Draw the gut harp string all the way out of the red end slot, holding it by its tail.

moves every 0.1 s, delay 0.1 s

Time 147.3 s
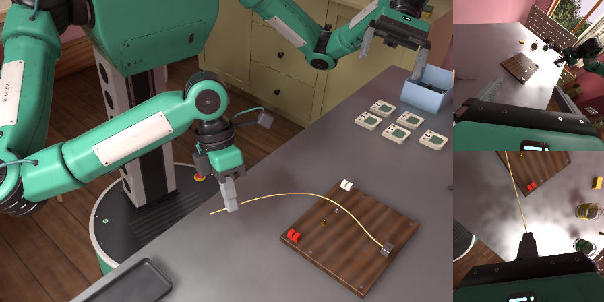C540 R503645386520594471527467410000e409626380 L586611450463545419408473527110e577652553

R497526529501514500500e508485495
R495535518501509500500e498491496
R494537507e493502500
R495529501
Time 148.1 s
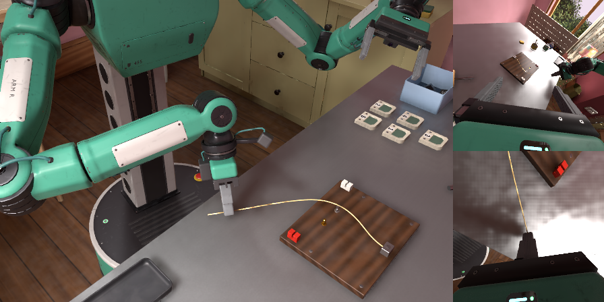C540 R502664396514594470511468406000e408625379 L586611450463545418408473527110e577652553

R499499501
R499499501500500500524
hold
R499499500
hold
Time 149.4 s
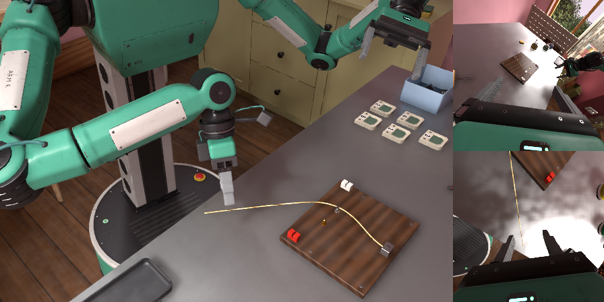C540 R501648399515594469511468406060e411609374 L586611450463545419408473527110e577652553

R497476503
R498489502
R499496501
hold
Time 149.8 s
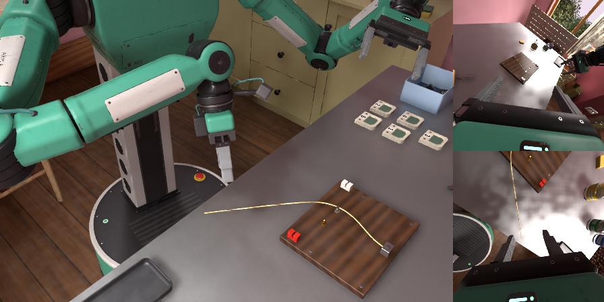C540 R500639400514594469512468406060e412601373 L586611450463545418408473527110e577652553

hold
hold
hold
hold
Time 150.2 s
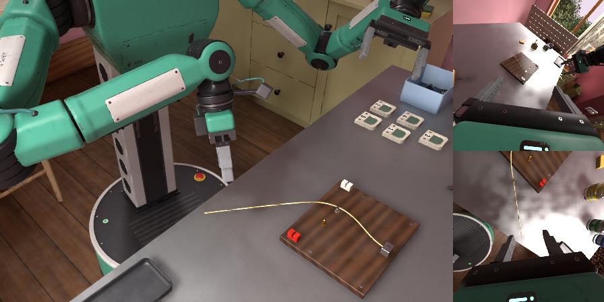C540 R500639400514594469511468406060e412601373 L586611450463545418408473527110e577652553

hold
hold
hold
hold
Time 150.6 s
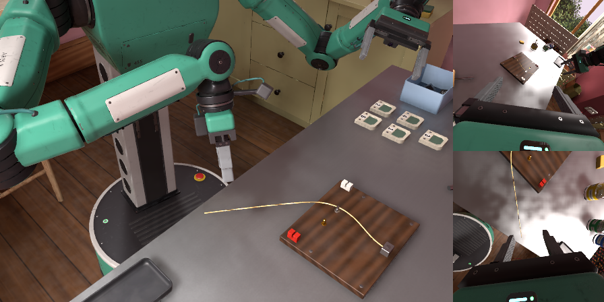C540 R500639400514594469512468406060e412602373 L586611450463545419408473527110e577652553

done
